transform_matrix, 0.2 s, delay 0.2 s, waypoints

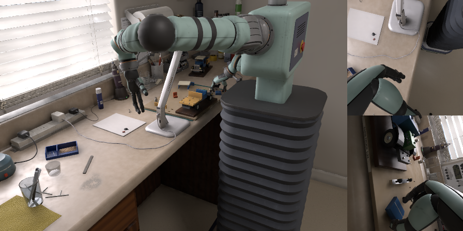R 329 -296 31, 16 -34 -93, 90 43 0, 25, tips 13 13 104, 13 65 105, 5 36 63. L 300 398 231, -71 41 -57, -49 29 82, 81, tips 13 10 103, 18 -89 104, 3 -90 105. Base. Camera -273 1112 612, 49 -76 -43, -85 -52 -4
right matrix: -0.404 0.901 0.160 0.329 0.836 0.434 -0.337 -0.296 -0.373 -0.003 -0.928 0.031; gripper: 0.025; thumb: 0.013 0.013 0.104; index: 0.013 0.065 0.105; middle: 0.005 0.036 0.063
left matrix: -0.501 -0.492 -0.712 0.300 -0.866 0.287 0.410 0.398 0.003 0.822 -0.570 0.231; gripper: 0.081; thumb: 0.013 0.010 0.103; index: 0.018 -0.089 0.104; middle: 0.003 -0.090 0.105
base: 0.000 0.000 0.000

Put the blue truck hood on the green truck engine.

right matrix: -0.404 0.901 0.159 0.330 0.836 0.435 -0.334 -0.295 -0.370 -0.002 -0.929 0.022; gripper: 0.024; thumb: 0.013 0.015 0.105; middle: 0.005 0.037 0.063
left matrix: -0.494 -0.497 -0.713 0.300 -0.869 0.285 0.404 0.399 0.002 0.819 -0.573 0.231
